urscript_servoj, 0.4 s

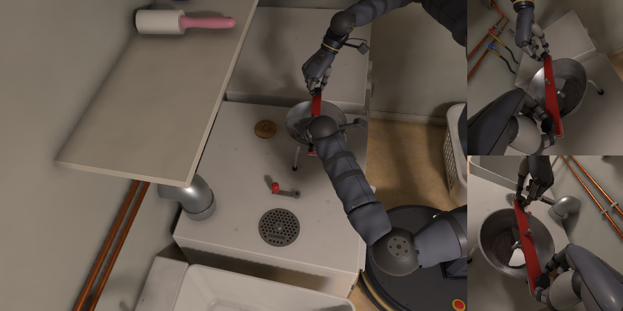R joints 70 76 -71 114 89 -55 -6, 490 -291 1020, -1 -1 -100, 75 67 -1, 11, tips 15 29 124, 15 65 125, 7 44 66, -10 40 59, -21 40 53. L joints 79 20 -78 91 85 -61 -10, 516 -66 1021, 0 0 -100, -21 98 0, 10, tips 16 -29 124, 15 -65 126, 6 -44 67, -10 -40 59, -21 -40 53. Torso joints 737. Base. Camera 591 599 1915, 15 -57 -81, -99 -7 -13
servoj([1.2197, 1.3289, -1.2380, 1.9894, 1.5518, -0.9627, -0.1004]) # right
rq_move(227) # right
set_thumb([0.015, 0.029, 0.124]) # right
set_index([0.015, 0.065, 0.125]) # right
set_middle([0.007, 0.044, 0.066]) # right
set_ring([-0.010, 0.040, 0.059]) # right
set_little([-0.021, 0.040, 0.053]) # right
servoj([1.3715, 0.3498, -1.3693, 1.5914, 1.4838, -1.0694, -0.1718]) # left
rq_move(229) # left
set_thumb([0.016, -0.029, 0.124]) # left
set_index([0.015, -0.065, 0.126]) # left
set_middle([0.006, -0.044, 0.067]) # left
set_ring([-0.010, -0.040, 0.059]) # left
set_little([-0.021, -0.040, 0.053]) # left
set_torso([0.737])
set_base([0.000, 0.000, 0.0000])

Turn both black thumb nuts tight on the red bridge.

servoj([1.1351, 1.2775, -1.1636, 2.2007, 0.9533, -1.2314, 0.9384]) # right
rq_move(255) # right
set_thumb([0.017, 0.042, 0.121]) # right
set_index([0.017, 0.052, 0.121]) # right
set_middle([0.007, 0.044, 0.063]) # right
set_ring([-0.010, 0.041, 0.057]) # right
set_little([-0.021, 0.041, 0.051]) # right
servoj([1.3544, 0.1781, -1.2843, 1.2170, 1.8487, -1.4114, -1.0863]) # left
rq_move(255) # left
set_thumb([0.016, -0.043, 0.121]) # left
set_index([0.017, -0.049, 0.121]) # left
set_middle([0.006, -0.045, 0.064]) # left
set_ring([-0.010, -0.041, 0.057]) # left
set_little([-0.021, -0.041, 0.052]) # left
set_torso([0.738])
set_base([0.000, 0.000, -0.0006])
